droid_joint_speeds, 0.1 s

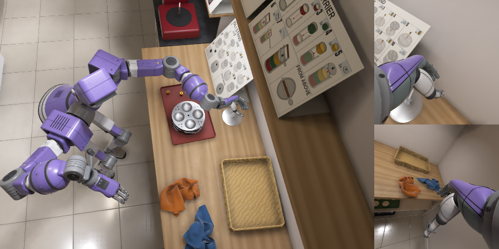R joints 45 109 30 111 107 -85 30, 419 -348 327, 0 0 -100, 100 0 0, 96, tips 15 -12 123, 21 106 124, 4 106 125, -13 107 122. L joints 117 40 -79 71 20 -69 146, 794 333 153, 85 -10 -51, -12 -99 0, 34, tips 15 -22 125, 21 -71 126, 4 -71 125, -12 -72 122. Torso joints 288. Base. Camera 730 -531 1551, -11 42 -90, 92 39 7

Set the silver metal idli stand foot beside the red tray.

[0.00, 0.02, 0.01, -0.02, 0.02, 0.00, -0.01, 0.00, 0.000, 0.000, 0.000, 0.000, 0.000, 0.000, 0.000, 0.000, 0.000, 0.000, 0.000, 0.000, 0.20, 0.18, -0.11, 0.30, 0.15, -0.23, 0.04, 0.65, 0.000, 0.000, 0.000, 0.000, 0.000, 0.000, 0.000, 0.000, 0.000, 0.000, 0.000, 0.000, -0.008, 0.000, 0.000, 0.00]
